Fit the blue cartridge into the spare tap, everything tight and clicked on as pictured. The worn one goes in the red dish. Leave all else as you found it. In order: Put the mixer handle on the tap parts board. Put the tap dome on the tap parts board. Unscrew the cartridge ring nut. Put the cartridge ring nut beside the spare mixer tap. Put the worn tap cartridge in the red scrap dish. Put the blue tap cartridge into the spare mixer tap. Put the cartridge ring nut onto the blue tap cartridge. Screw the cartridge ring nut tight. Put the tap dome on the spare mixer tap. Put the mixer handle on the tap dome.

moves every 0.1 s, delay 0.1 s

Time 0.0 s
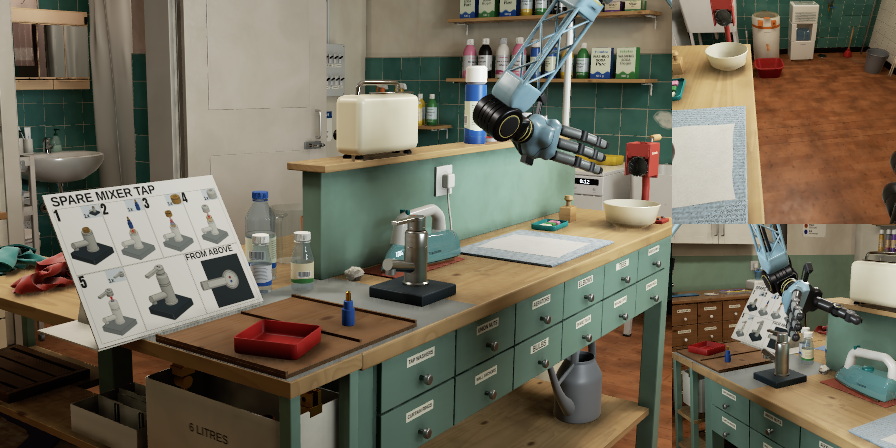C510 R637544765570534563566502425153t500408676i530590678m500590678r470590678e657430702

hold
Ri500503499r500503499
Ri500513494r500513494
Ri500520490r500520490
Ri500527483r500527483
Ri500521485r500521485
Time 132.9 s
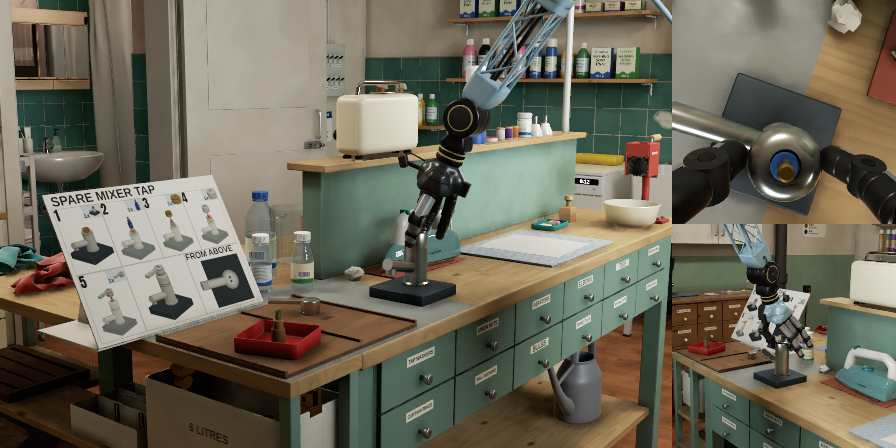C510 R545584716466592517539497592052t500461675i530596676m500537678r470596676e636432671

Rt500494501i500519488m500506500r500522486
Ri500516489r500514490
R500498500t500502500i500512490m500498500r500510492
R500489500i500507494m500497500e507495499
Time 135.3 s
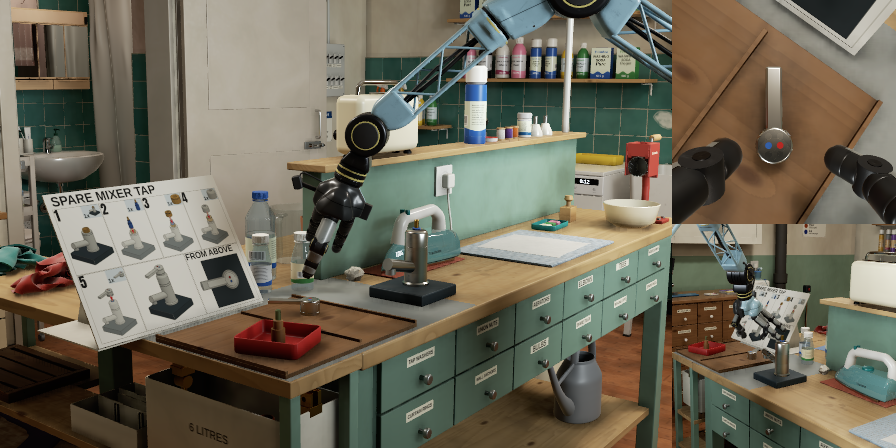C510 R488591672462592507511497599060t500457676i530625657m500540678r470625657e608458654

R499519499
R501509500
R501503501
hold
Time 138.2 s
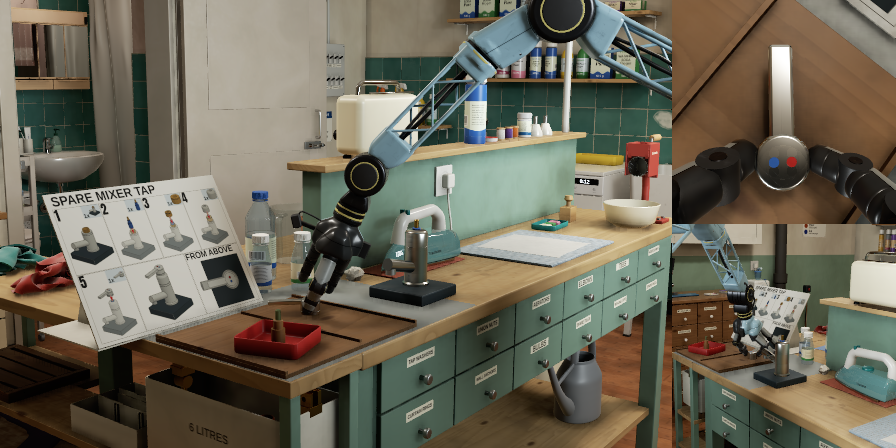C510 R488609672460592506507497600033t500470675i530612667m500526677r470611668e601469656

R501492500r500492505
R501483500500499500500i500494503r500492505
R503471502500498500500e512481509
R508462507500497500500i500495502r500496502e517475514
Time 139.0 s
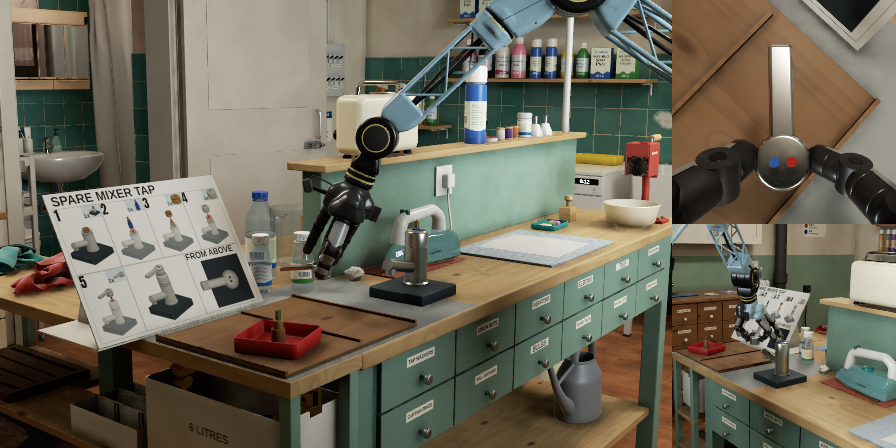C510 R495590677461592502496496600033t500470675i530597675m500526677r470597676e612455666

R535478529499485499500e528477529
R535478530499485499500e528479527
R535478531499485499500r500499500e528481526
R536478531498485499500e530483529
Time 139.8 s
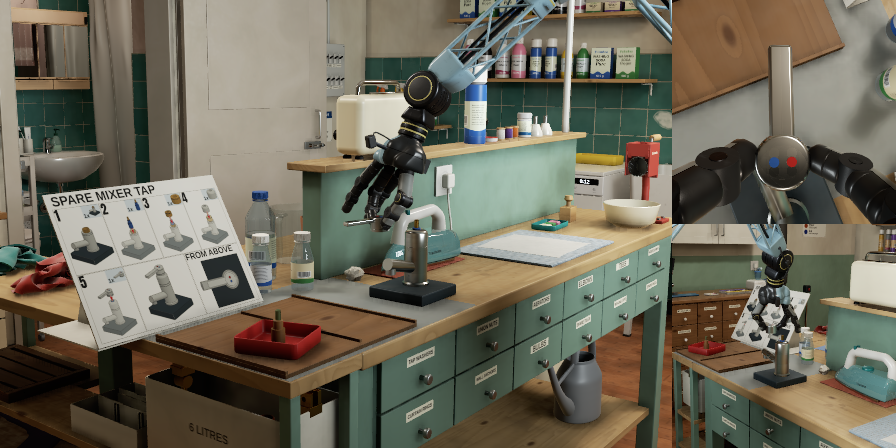C510 R525570703464592484454498589033t500470675i530595676m500526677r470595676e639437691

R537478531498485502500
R537479532498485502500
R533490528498486501500
R527503523498488501500
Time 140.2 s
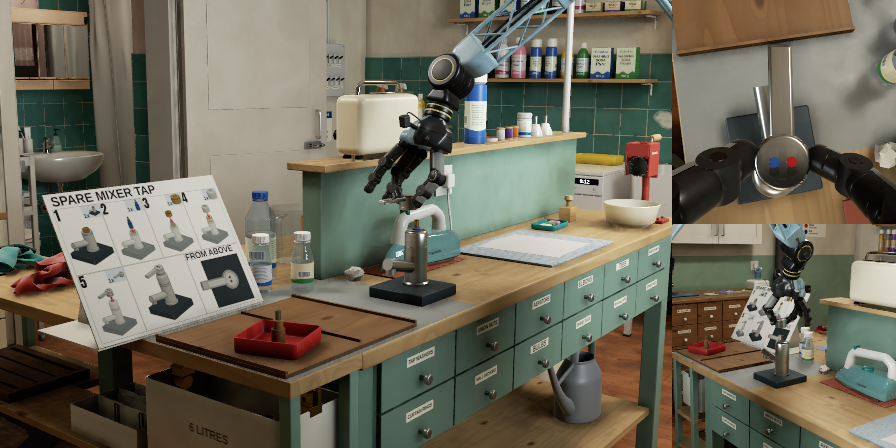C510 R541561715466591475436497576033t500470675i530595676m500526677r470595676e654432702

R516514515498493501500
R507517507
R501511501
R500504499
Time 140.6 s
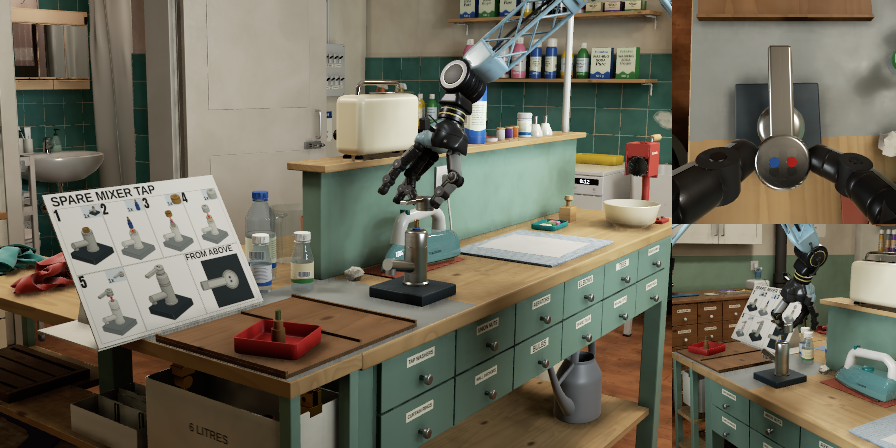C510 R549565722468590470427497569033t500470675i530595676m500526677r470595676e659434710

hold
hold
R497500497
R493500493501499500500
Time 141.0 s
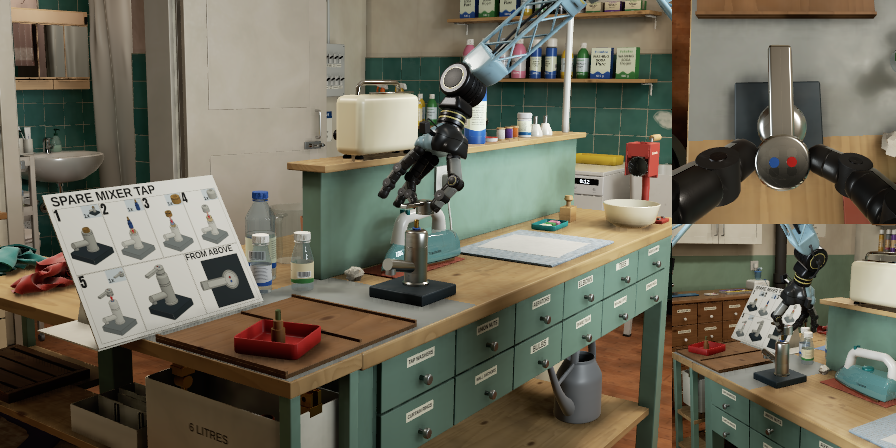C510 R549566722468590470428497569033t500470675i530595676m500526677r470595676e658435710

R490500490
R489501489
R492503492
R496504495
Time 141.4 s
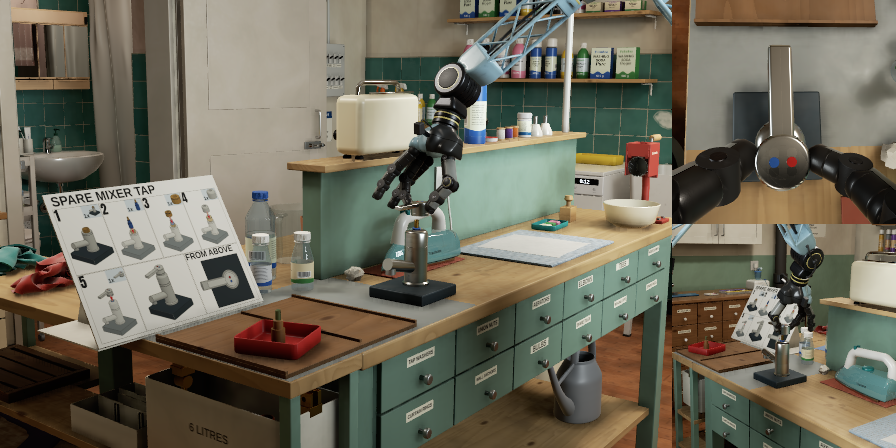C510 R545567718468590470427497568033t500470675i530595676m500526677r470595676e655435709

R499502498
hold
hold
R500501500
R500503500
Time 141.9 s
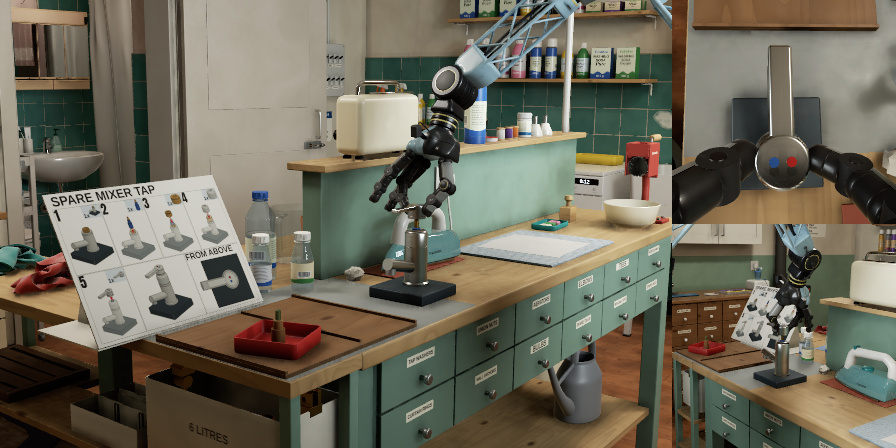C510 R544568717468590470427497568033t500470675i530595676m500526677r470595676e654436709

R500505500
R500506500
R500506500
R500505500
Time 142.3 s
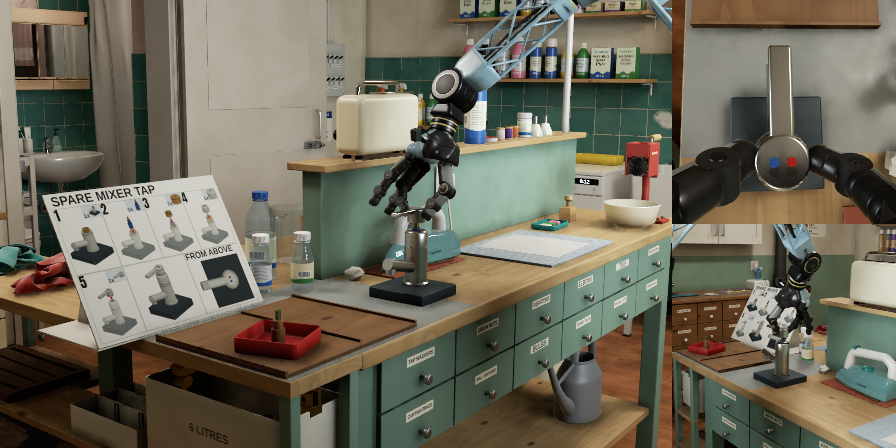C510 R544570717468590470427497568033t500470675i530595676m500526677r470595676e653437709

R501505500
R501505500
R500505501
R500505501
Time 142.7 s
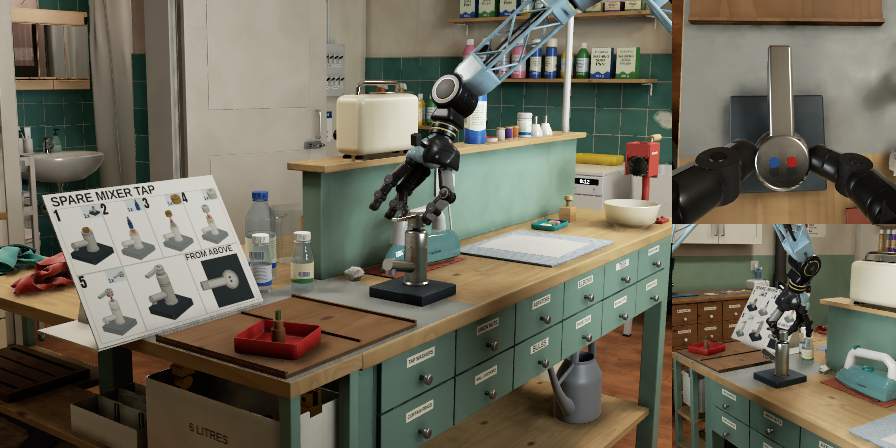C510 R544573717468590470427497568033t500470675i530595676m500526677r470595676e653438710

R500505500
R500505500
R500506500
R500508500
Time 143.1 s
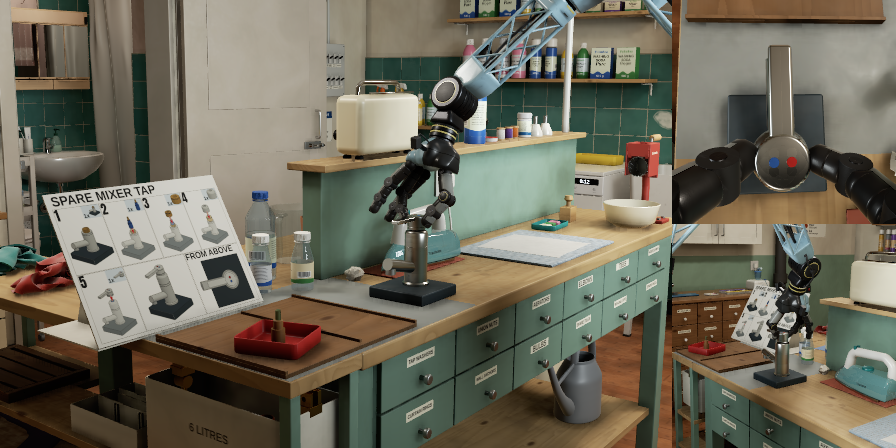C510 R544574717468590470427497568033t500470675i530595676m500526677r470595676e652439711

R500510500
R500511500
R500510500
hold
hold
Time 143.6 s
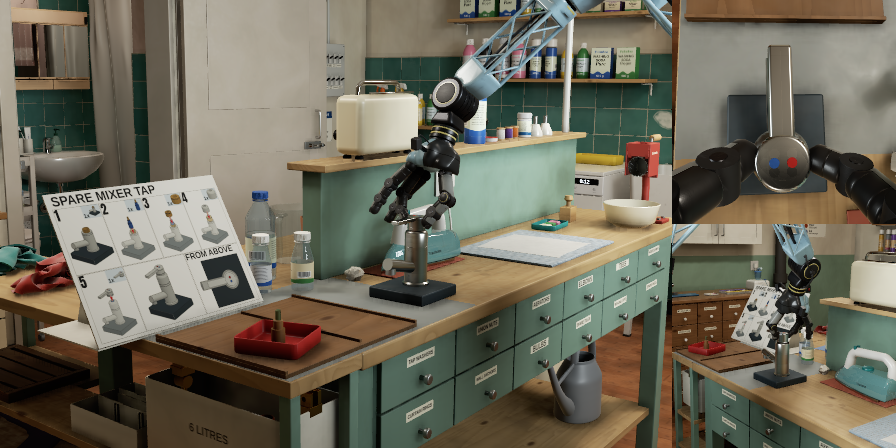C510 R544574717468590470427496568033t500470675i530595676m500526677r470595676e652439711

R500509500t500513496m500479493
R500508500t500499500m500499500
R500507500m500500501
R500504500m500501500
R500499500t500500499
R500496500t500499500
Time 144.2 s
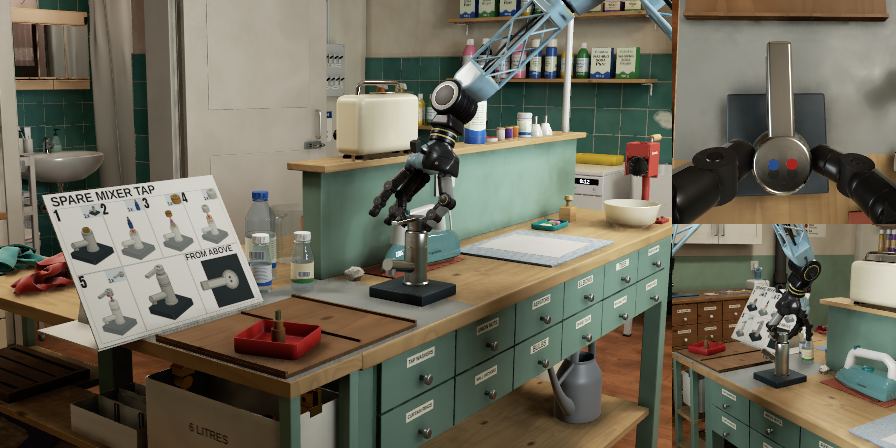C510 R544576717468590470427497568037t500468675i530595676m500528678r470595676e651440712

Rt500496500i500502499m500504500r500502499
Rt500490500i500515492m500511500r500515492
Rt500487501i500517491m500513501r500520489
Rt500491501i500516490r500520488
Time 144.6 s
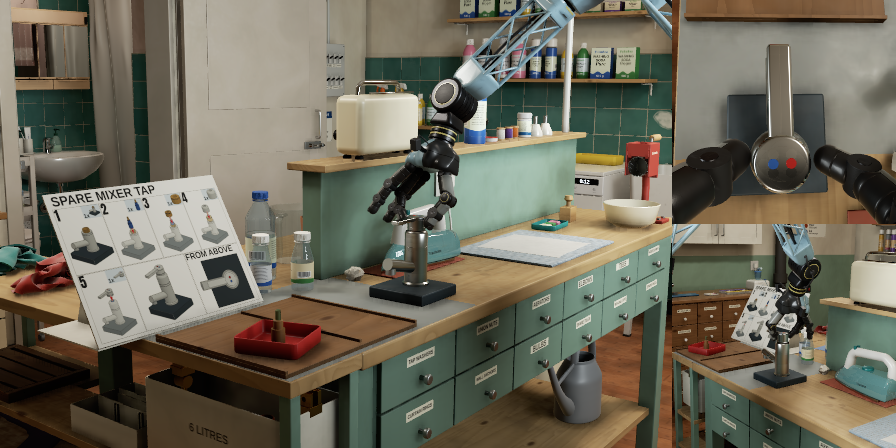C510 R544575717468590470427497568050t500462675i530603672m500535678r470603672e652439711

Rt500497500i500515489r500514490
R501498500i500513490r500510492
R501491500t500497500m500504500
R501481500t500493501m500507500r500504496
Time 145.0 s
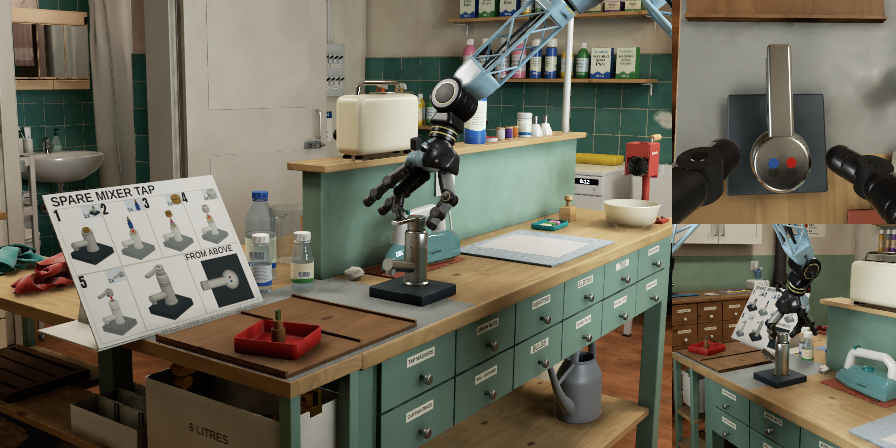C510 R544574717468590470427497568062t500457675i530622659m500541678r470621660e652439711

R502468499501500499500t500489501m500510500
R504460498501500498500t500488500i500501499m500511500
R508461496502500496500
R511468495503499494500
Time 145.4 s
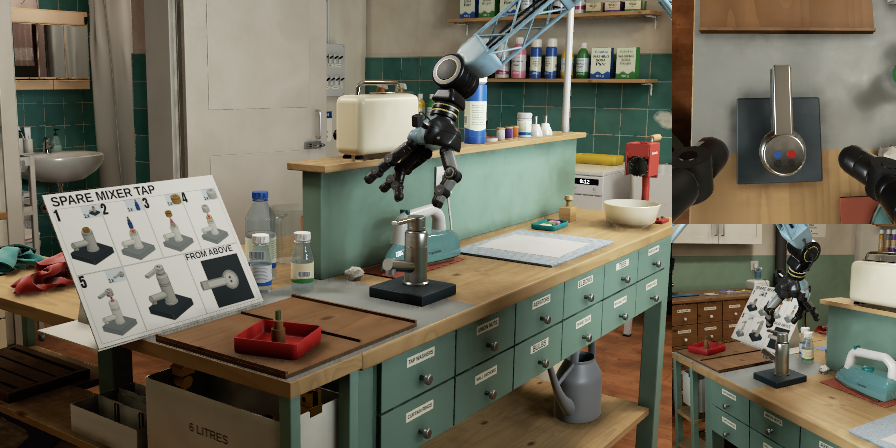C510 R546560716470591471427497568084t500446676i530624657m500552678r470624657e656433705

R510477494503499494500
R508485496502500495500
R505493498
hold
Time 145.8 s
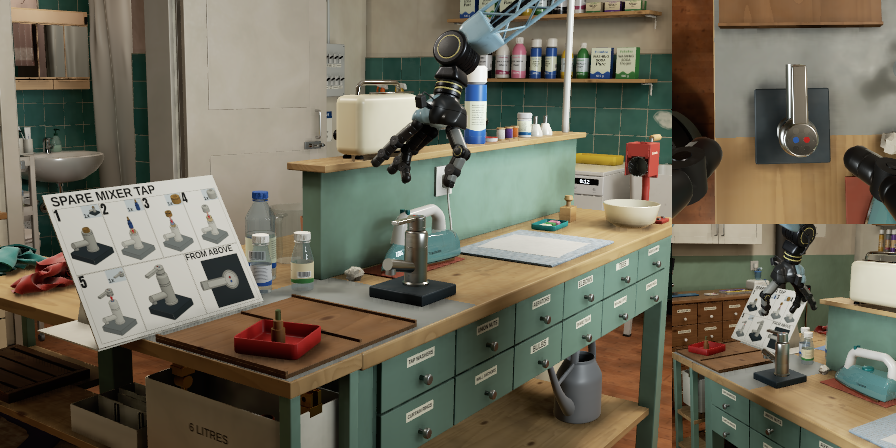C510 R550551714476594475427500568089t500443676i530624657m500555678r470624657e659427697

hold
R500500500500499500500
R500500500
hold
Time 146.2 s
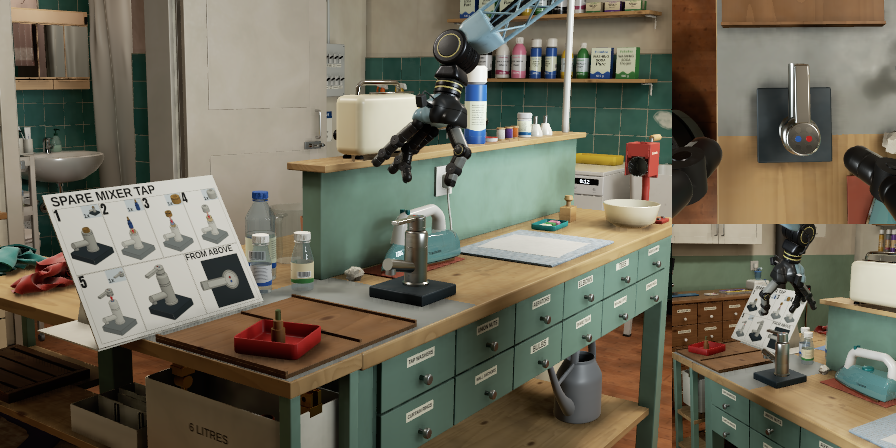C510 R550551714477594474426500568089t500443676i530624657m500555678r470624657e659427697

hold
hold
hold
hold
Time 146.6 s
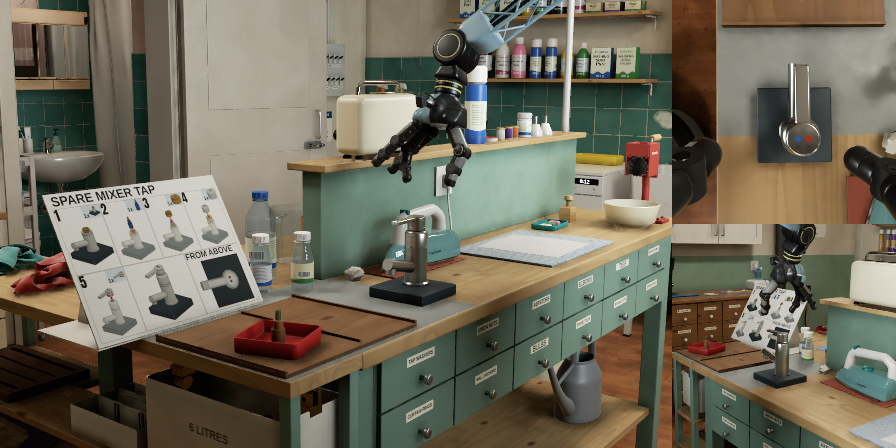C510 R550551714477594474426500568089t500443676i530624657m500555678r470624657e659427697

hold
hold
hold
hold
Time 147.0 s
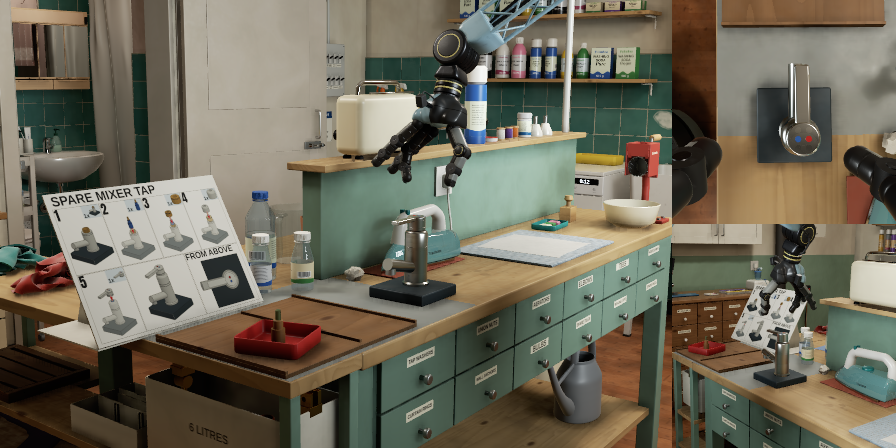C510 R550551714477594474426500568089t500443676i530624657m500555678r470624657e659427697

done
